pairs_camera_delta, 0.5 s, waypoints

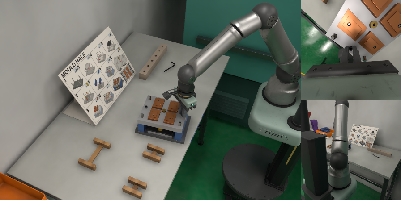R 144 57 1361, 0 70 72, -47 -63 62, 11. Base. Camera 1991, 0 -70 -72

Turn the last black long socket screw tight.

position x=-2 y=+0 z=-1 rotation rx=+0.1 ry=+42.0 rz=+43.3 grip=-11 | base forward=+0 left=+0 turn_left=+0.0
